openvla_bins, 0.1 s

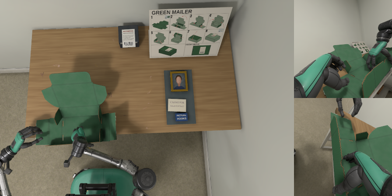R -345 232 1072, 25 26 93, -78 -52 35, 96, tips 15 -6 124, 21 104 125, 4 106 124, -13 105 122, -28 102 103. L -578 203 1031, 74 -20 65, -21 85 49, 32, tips 15 -24 124, 21 -70 125, 4 -70 125, -13 -70 122, -28 -72 109. Base. Camera 1928, 0 -18 -98

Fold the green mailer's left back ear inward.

128 128 128 128 128 128 250 128 128 128 128 128 128 128 128 128 128 128 128 128 128 128 125 134 129 148 119 138 84 128 128 128 128 128 128 128 128 128 128 128 128 128 128 128 128 128 128
